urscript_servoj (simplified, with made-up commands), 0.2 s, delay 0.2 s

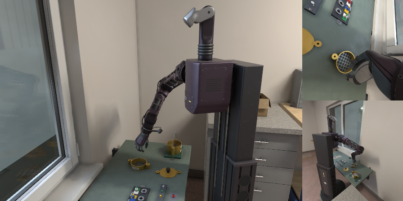R joints 15 69 -70 114 18 -48 30, 290 -301 111, -16 -41 -90, 79 50 -37, 18, tips 12 24 104, 17 55 105, 3 55 105, -10 56 102, -23 57 92. Torso joints 789. Base. Camera 434 909 776, -15 -95 -28, -99 16 -2
servoj([0.2675, 1.2082, -1.2188, 1.9829, 0.3223, -0.8452, 0.5160])
rq_move(197)
set_thumb([0.012, 0.024, 0.104])
set_index([0.017, 0.055, 0.105])
set_middle([0.003, 0.055, 0.105])
set_ring([-0.010, 0.056, 0.102])
set_little([-0.023, 0.057, 0.092])
set_torso([0.789])
set_base([0.000, 0.000, 0.0000])

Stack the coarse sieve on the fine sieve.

servoj([0.4281, 1.0151, -1.2916, 1.7720, 0.4625, -0.7689, 0.1476])
rq_move(196)
set_index([0.017, 0.056, 0.105])
set_middle([0.003, 0.054, 0.105])
set_base([0.000, 0.000, -0.0001])
